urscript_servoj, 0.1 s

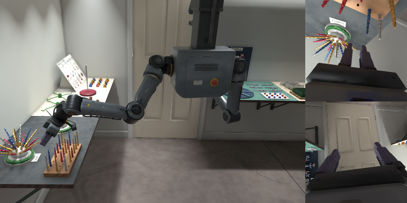R joints -6 4 -8 126 -3 -69 4, 521 -182 912, 77 10 -63, -16 99 -3, 94. L joints -53 24 109 75 -70 -38 75, -200 847 922, 3 58 -81, -100 -2 -5, 23. Torso joints 387. Base. Camera -1327 516 1594, 91 -17 -39, -17 -99 3
servoj([-0.0972, 0.0726, -0.1457, 2.1999, -0.0527, -1.1987, 0.0650]) # right
rq_move(0) # right
servoj([-0.9222, 0.4104, 1.9109, 1.3174, -1.2293, -0.6626, 1.3036]) # left
rq_move(192) # left
set_torso([0.387])
set_base([0.000, 0.000, 0.0000])

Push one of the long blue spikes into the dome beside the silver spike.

servoj([-0.0960, 0.0733, -0.1462, 2.1992, -0.0516, -1.1985, 0.0650]) # right
servoj([-0.9296, 0.4307, 1.8537, 1.2054, -1.2348, -0.6928, 1.3177]) # left
set_base([0.000, 0.000, 0.0001])
